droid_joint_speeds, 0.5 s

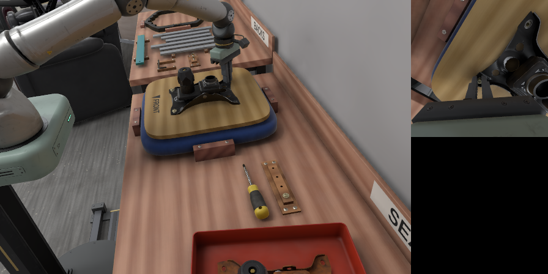R joints -12 68 32 58 -34 62 -90, 653 306 98, 0 0 -100, -73 -68 -1, 9. Torso joints 559. Base. Camera 492 -770 624, 4 81 -58, 99 -13 -11

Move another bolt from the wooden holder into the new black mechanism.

[-0.01, -0.02, 0.00, -0.01, 0.01, 0.04, 0.00, 0.80, 0.000, 0.000, 0.000, 0.000]
